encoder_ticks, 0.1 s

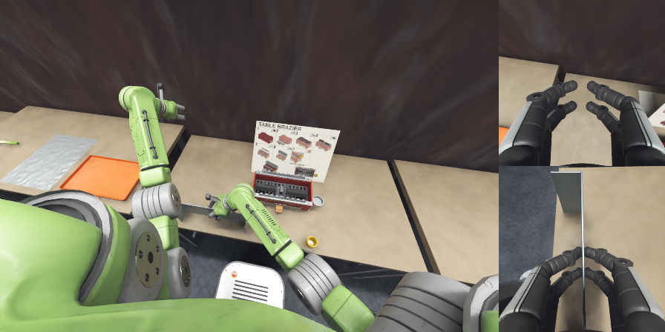R joints -47 -23 69 43 48 -77 61, 347 229 73, -1 57 -82, 100 2 0, 0, tips 19 -4 146, 18 9 146, -18 8 146, -18 -5 146. L joints 29 -1 81 41 43 -95 101, 649 439 347, 69 10 -72, 15 -99 0, 13, tips 19 15 146, 18 -15 147, -18 -15 147, -18 15 146. Torso joints 797. Base. Camera 105 16 814, 57 11 -81, 18 -98 0
1518,1790,2837,2535,2589,1174,2745,0,19,-4,146,18,9,146,-18,8,146,-18,-5,146,2374,2036,2970,2517,2535,972,3196,13,19,15,146,18,-15,147,-18,-15,147,-18,15,146,797,0,0,2048

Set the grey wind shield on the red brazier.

1518,1774,2868,2546,2594,1145,2768,0,19,11,138,18,-14,134,-18,-13,135,-18,16,134,2374,2035,2971,2518,2535,972,3196,13,18,14,147,18,-14,147,-18,-15,147,-18,14,147,797,0,0,2048
